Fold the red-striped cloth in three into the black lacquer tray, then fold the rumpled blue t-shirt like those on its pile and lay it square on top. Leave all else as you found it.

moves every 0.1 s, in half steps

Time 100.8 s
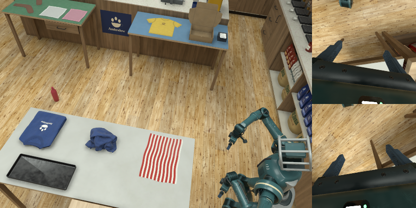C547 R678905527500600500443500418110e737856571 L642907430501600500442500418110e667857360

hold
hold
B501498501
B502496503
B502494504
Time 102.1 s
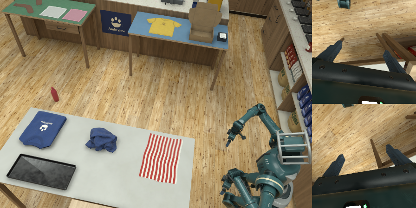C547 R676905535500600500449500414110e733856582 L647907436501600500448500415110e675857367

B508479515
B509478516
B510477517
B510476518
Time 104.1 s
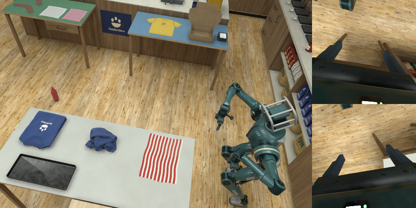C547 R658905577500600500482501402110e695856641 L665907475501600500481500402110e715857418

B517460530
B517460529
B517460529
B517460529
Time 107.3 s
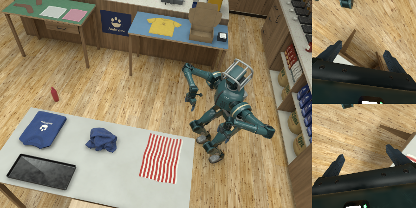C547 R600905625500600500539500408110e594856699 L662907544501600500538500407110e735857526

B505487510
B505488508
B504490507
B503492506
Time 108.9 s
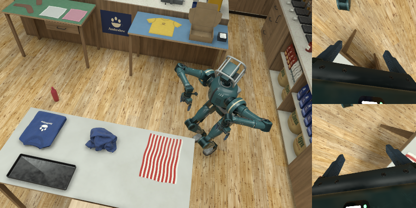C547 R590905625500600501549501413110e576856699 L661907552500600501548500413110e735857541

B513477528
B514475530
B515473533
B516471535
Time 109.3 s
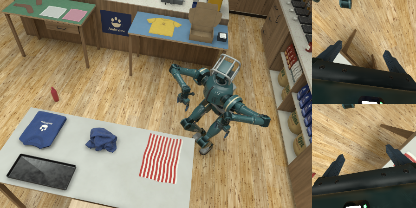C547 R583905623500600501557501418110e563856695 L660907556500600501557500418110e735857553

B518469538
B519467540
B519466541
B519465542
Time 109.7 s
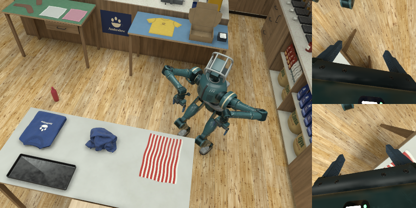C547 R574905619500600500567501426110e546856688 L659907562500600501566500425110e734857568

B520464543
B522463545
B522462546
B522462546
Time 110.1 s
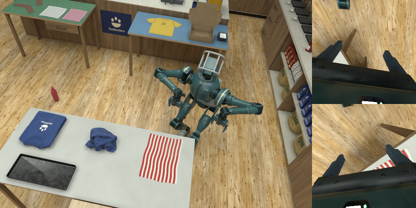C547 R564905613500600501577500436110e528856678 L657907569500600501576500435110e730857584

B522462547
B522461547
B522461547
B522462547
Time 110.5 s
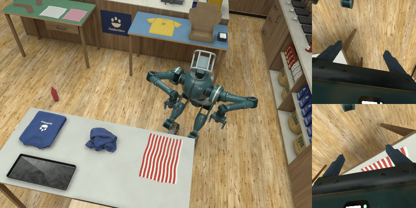C547 R556905606500600500585500447110e510856665 L654907575500600501584500447110e724857601

B522463545
B521463544
B520464543
B519466542
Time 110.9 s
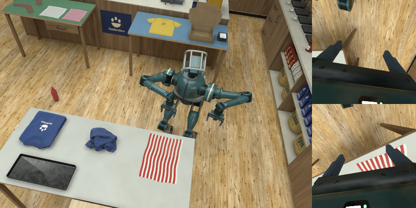C547 R549905598500600500591500459110e496856650 L650907581500600501591500458110e716857616

B519467541
B518468539
B517470536
B516472534
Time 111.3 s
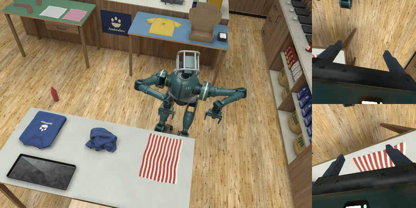C547 R544905590500600500595500470110e485856636 L646907585500600501595500469110e708857628

B515474532
B513476529
B512478526
B510481523
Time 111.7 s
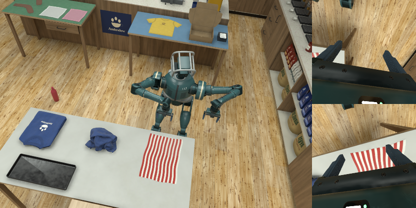C547 R541905584500600500598500479110e477856624 L643907588500600501597500477110e700857636

B509483520
B508486517
B506488514
B504491510
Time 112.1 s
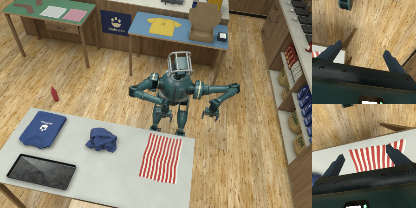C547 R539905581500600500599500483110e474856616 L641907589500600501598500482110e696857641

B503494506
B502498503
hold
hold
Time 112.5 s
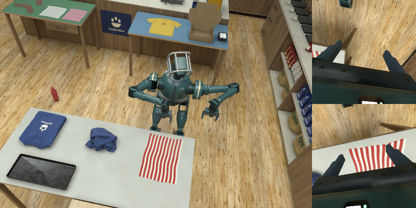C547 R539905580500600500599500484110e473856615 L641907589500600501599500483110e694857642

hold
hold
hold
B501500500
B509500500
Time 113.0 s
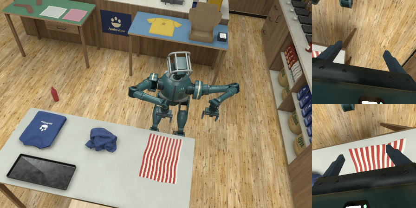C547 R539905580500600500599500484110e473856615 L641907589500600501599500483110e694857642

B522500499
B536500498
B548500497
B556501497
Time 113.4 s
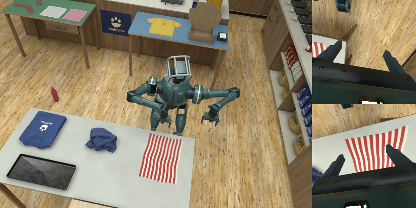C547 R536905566500600500599500484110e470856601 L638907575500600500598500482110e692857627

B559501497
B559501498
B555500498
B547500498
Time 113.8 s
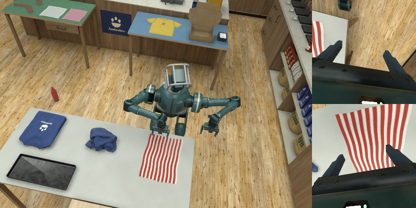C547 R531905538500600500598500483110e466856577 L633907546500600501598500482110e688857601

B536500498
B522500499
hold
hold
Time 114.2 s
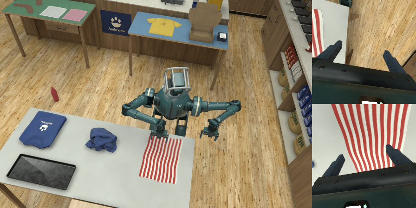C547 R529905531500600500598500483110e464856566 L631907538500600501598500481110e685857590

hold
hold
hold
hold
hold
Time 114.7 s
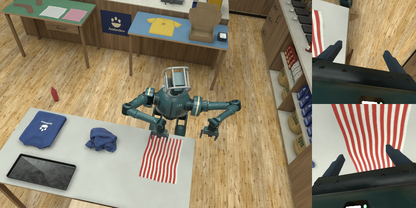C547 R529905531500600500598500483110e464856567 L631907539500600501598500481110e686857590

hold
L500502500
L502504502500500504500
L502506502500502506500e508516507
L502510502500502506500e507516509
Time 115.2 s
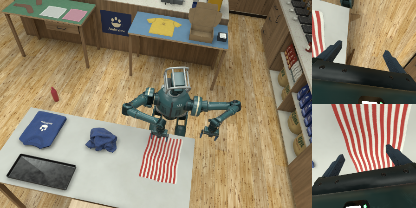C547 R529905531500600500598500483110e464856567 L631908539497600501598503481110e687859591

L500512502501502508500e510522507
L498516502501504512500e512532507
L496518504499506514500e512540507
L490522505499508514500e512544505
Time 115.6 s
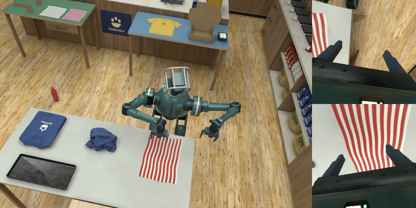C547 R529905531500600500598500483110e464856567 L631911540489599501597511478110e689866593

L484524503501512516500e510548499
L476524502501514518500e509556493
L468524502499516518500e507558488
L460524503497522518500e502554478
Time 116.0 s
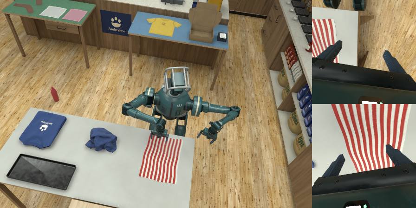C547 R529905531500600500598500483110e464856567 L624917540475597502591524466110e691877591

L450522502497526518500e496556472
L442520503497528518500e491556461
L435518505497532516500e486552453
L429514507495536514500e480540446
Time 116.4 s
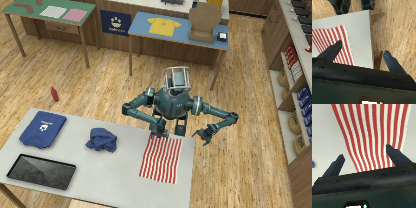C547 R529905531500600500598501482110e464856567 L611921541464593507577534445110e689889583

L425508508491540511500e476532442
L425506512491542509500e471522438
L427504516489542507500e467512437
L430502519488544503500e463502435
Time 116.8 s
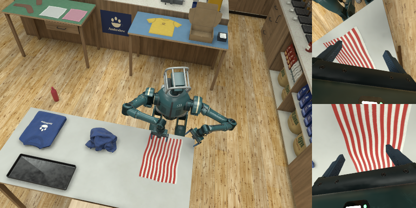C547 R529905531500600500598500483110e464856567 L595923544462591512553533422110e682895569

L436502521488544499500e455492432
L442504522486542495500e457480436
L450506524487542493500e452470440
L460506523485542491500e458464449
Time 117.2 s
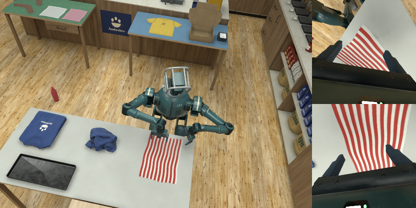C547 R529905531499600500598501483110e464856567 L583924549470594514525522406110e672891555

L468506520485538489500e457458455
Re500500500 L477506518485534487500e457456461
L485508515487532485500e458454467
L491510511487530485500e462450475
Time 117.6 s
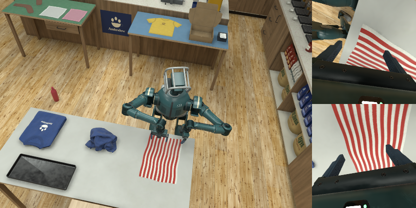C547 R529905531500600500598501483110e464857567 L578925553484598510501510401110e663881546

L495508508487524485500e465454479
L500508504489520485500e467460483
L502506502489518487500e473464488
L502506500491514489500e479468492
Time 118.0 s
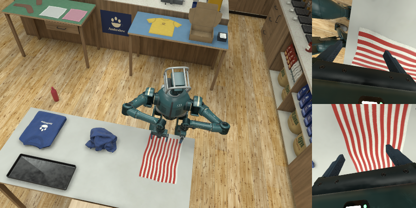C547 R529905531500600500598500483110e464856567 L578927554495600503486502401110e656872542

L504504500493510491500
L504502498496508494500e490480499
L502502498498504496500
L500500500
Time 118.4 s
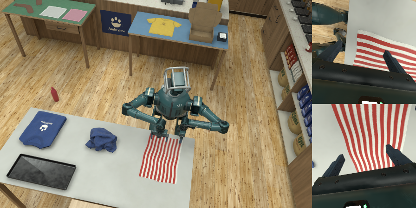C547 R529905531500600500598500483110e464856567 L579928554500600500482500402110e653868542

hold
hold
R500502502500502500496 L500500500500500500496
R500502504500504500493 L500500500500500500493
R498504506500508500500
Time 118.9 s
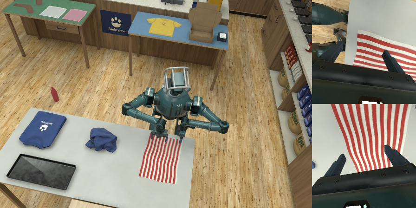C547 R529905531500600500598500481103e463856567 L579927554500600500482500402103e653868542

R497506508500512500496 L500500500500500500496
R497508512500516500500
R497510516500520500496 L500500500500500500497
R495510518500522500500
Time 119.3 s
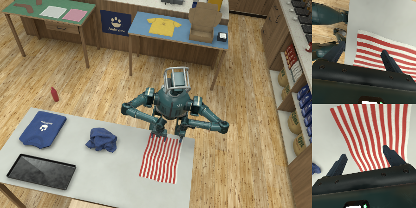C547 R528907534499600500595501470095e462856568 L579927554500600500482500402096e653868542

R493512517500526500497 L500500500500500500496
R492514521500528500500
R494516524500530500496 L500500500500500500496
R494516524500532500500
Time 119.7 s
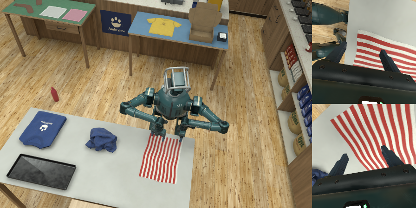C547 R527910539499600500587500450088e459857570 L579927554500600500482500402088e653868542

R492516525500536500497 L500500500500500500497
R492518527500536498500e485494515
R492518527500536498496 L500500500500500500496
R492518527500538500500
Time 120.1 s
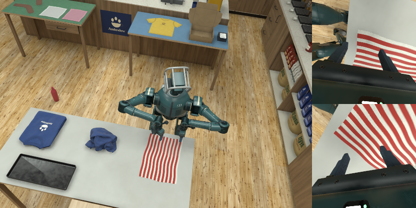C547 R525914544500600500570500429081e456856573 L579927554500600500482500402081e653868542

R490520527502538500496 L500500500500500500496
R492518527502538500500
R492518529500538500497 L500500500500500500497
R492518529500538500500
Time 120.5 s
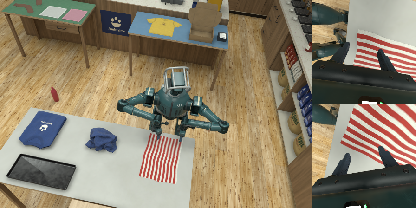C547 R523918551500600500547500412074e453856575 L579927554500600500482500402074e653868542

R492518527500538500496 L500500500500500500496
R492518527500536500500e491494513
R492518525500536500497e489492515 L500500500500500500497
R492516525500534500500
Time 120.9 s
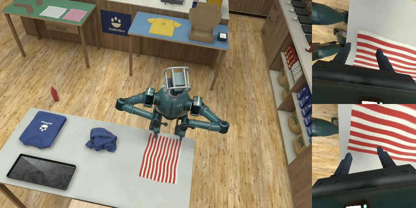C547 R521922557500600500520500402067e451855578 L579927554500600500482500402067e653868542

R492516523500532500496 L500500500500500500496
R492514521500528500500
R494512520500526500496 L500500500500500500496
R497512518500524500500
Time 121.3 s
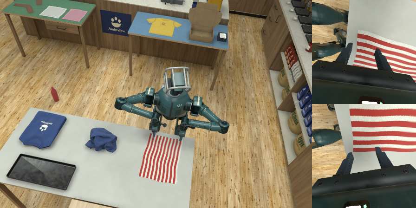C547 R520925561500600500498500400059e449855580 L579927554500600500482500402059e653868542

R495510516500522500497 L500500500500500498497
R495508514502518500500
R497506510500514500496 L500500500500500500496
R500506506500508500500
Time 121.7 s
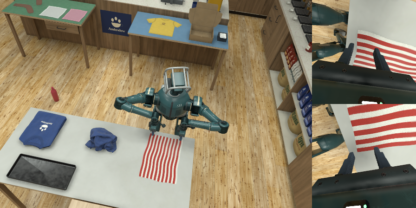C547 R519927564500600500484500401052e448856581 L579927554500600500482500402052e653868542

R500504504500504500500
hold
hold
hold
R500502500 L500504500
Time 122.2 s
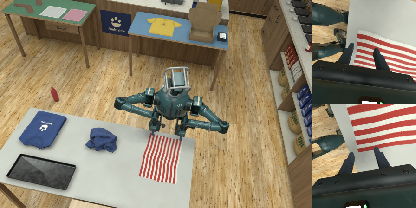C547 R519928565500600500482500402052e448856581 L579927554500600500482500402052e653868542

R498506500 L500508498
R498514498 L500514498
R498520498 L500518496
R498524496500502500500 L500524496
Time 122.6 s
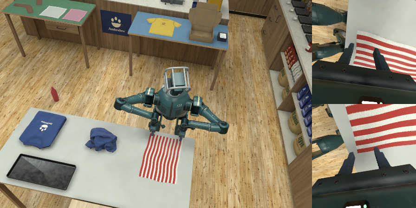C547 R519930564500600500482500402052e448857580 L579930553500600500482500402052e653869541

R498526498e502506494 L502526496
R498528496 L500528494
R498528496 L500528494498502500500
R498528496500500498500 L500528496
